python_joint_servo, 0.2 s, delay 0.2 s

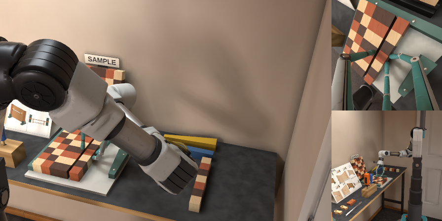R joints 12 42 -33 116 56 -78 145, 461 -159 45, 10 41 -91, -22 -88 -42, 38, tips 0 -45 200, 13 8 200, -13 8 199. Torso joints 491. Base. Camera -566 -448 878, 85 2 -53, 4 -100 2
arm.servo_j([0.204, 0.735, -0.576, 2.033, 0.971, -1.369, 2.538])
arm.gripper.move(0.038)
arm.move_thumb(0.000, -0.045, 0.200)
arm.move_index(0.013, 0.008, 0.200)
arm.move_middle(-0.013, 0.008, 0.199)
torso.move(0.491)
base.move(0.000, 0.000, 0.000)

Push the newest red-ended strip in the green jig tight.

arm.servo_j([0.204, 0.737, -0.573, 2.030, 0.976, -1.368, 2.534])
arm.move_index(0.014, 0.005, 0.200)
arm.move_middle(-0.013, 0.007, 0.199)
